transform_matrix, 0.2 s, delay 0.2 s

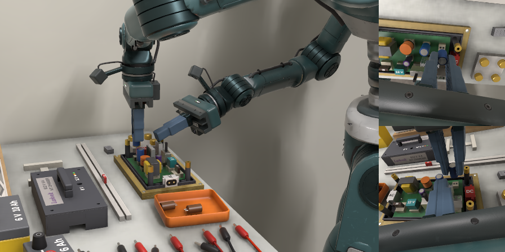R 433 117 76, 55 75 -35, 81 -59 1, 0. L 476 139 76, 0 -1 -100, 59 -81 0, 14. Base. Camera -40 1138 451, 35 -89 -30, -93 -38 3
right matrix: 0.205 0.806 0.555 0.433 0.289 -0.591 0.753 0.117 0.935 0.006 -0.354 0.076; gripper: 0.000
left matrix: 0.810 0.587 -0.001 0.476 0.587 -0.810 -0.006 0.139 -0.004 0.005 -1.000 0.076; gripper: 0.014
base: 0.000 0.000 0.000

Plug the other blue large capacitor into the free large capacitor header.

right matrix: 0.204 0.806 0.555 0.432 0.289 -0.591 0.753 0.117 0.935 0.007 -0.354 0.076
left matrix: 0.810 0.587 0.007 0.476 0.587 -0.810 -0.010 0.138 0.000 0.013 -1.000 0.072; gripper: 0.007
